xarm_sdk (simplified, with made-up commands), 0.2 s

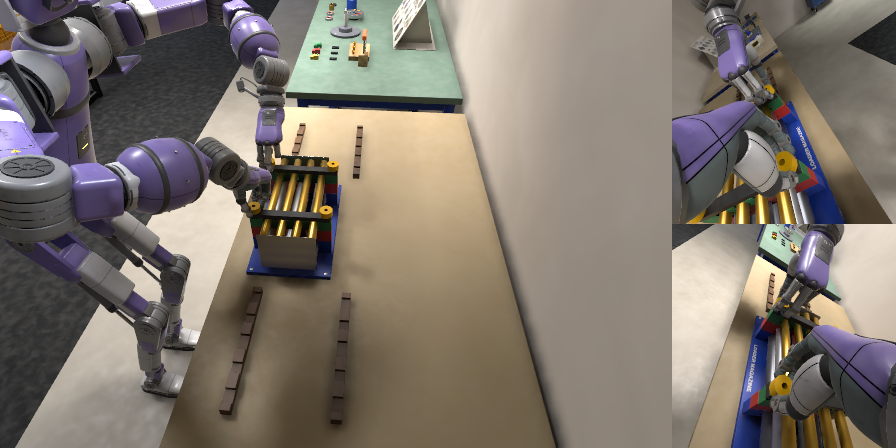R 461 -90 140, 0 -1 -100, 33 94 -1, 21, tips 14 28 124, 24 63 126, 6 64 125, -10 43 56. L 458 89 139, 0 1 -100, -9 100 1, 21, tips 15 -28 124, 25 -62 125, 7 -65 125, -10 -43 56. Base. Camera 718 -817 784, -7 73 -68, 100 9 0
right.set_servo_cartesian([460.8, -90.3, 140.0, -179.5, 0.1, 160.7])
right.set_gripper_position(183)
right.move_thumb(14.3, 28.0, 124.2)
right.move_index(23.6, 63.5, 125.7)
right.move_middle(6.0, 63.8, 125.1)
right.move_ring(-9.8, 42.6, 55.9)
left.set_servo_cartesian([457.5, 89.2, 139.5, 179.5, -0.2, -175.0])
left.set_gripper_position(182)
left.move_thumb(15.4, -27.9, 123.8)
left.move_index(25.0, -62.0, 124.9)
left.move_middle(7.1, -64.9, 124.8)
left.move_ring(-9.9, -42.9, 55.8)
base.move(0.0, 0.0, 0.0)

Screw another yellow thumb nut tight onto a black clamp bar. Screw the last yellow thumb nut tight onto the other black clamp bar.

right.set_servo_cartesian([460.8, -90.6, 139.6, -179.6, 0.1, 144.7])
right.set_gripper_position(52)
right.move_thumb(18.9, 60.5, 110.8)
right.move_index(21.2, 45.5, 118.8)
right.move_middle(5.5, 49.1, 118.8)
right.move_ring(-9.8, 42.6, 55.8)
left.set_servo_cartesian([459.5, 89.0, 140.6, 180.1, -0.1, -191.5])
left.set_gripper_position(51)
left.move_thumb(15.9, -57.6, 111.8)
left.move_index(22.1, -49.2, 120.5)
left.move_middle(5.0, -49.1, 118.7)
left.move_ring(-9.9, -42.5, 56.1)
base.move(-0.1, -0.3, 0.0)
